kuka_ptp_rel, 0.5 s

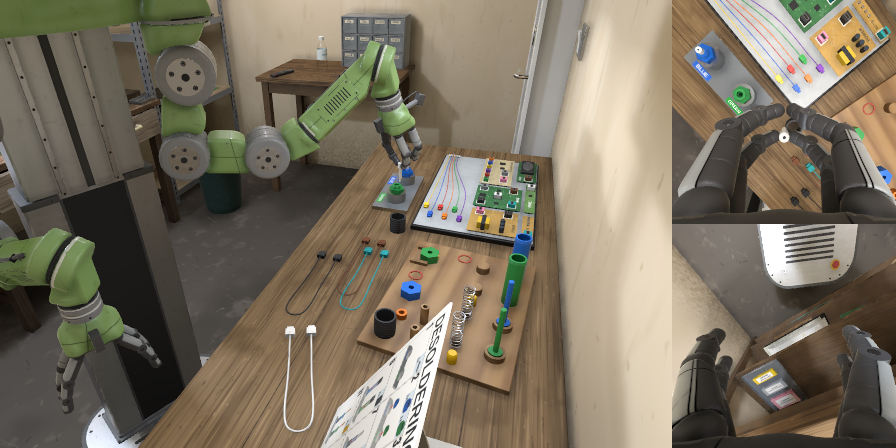R joints -15 -54 55 111 122 146 51, 272 -146 794, 0 0 -100, 9 100 0, 126, tips 18 -74 147, 18 74 147, -18 74 147, -18 -74 147. L joints 58 -12 83 60 117 145 -136, 311 613 981, 10 33 -94, 96 -29 0, 1, tips 18 10 145, 18 -7 145, -18 -12 147, -18 13 147. Torso joints 645. Base. Camera 959 -232 1427, -63 58 -51, 69 72 -3

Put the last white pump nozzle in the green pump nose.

R: PTP_REL {A1 0.04, A2 -0.98, A3 1.88, A4 -0.29, A5 -1.09, A6 1.38, A7 -1.14}
L: PTP_REL {A1 10.87, A2 11.59, A3 -8.58, A4 -5.19, A5 3.64, A6 -3.98, A7 2.82}
L: GRIP(0.0)
L: SET_thumb({thumb_x 0.0, thumb_y -6.7, thumb_z -2.9})
L: SET_index({index_x 0.0, index_y 8.5, index_z -3.9})
L: SET_middle({middle_x 0.0, middle_y 8.1, middle_z -4.4})
L: SET_ring({ring_x 0.0, ring_y -7.6, ring_z -3.8})
SET_torso({t1 -6.2})
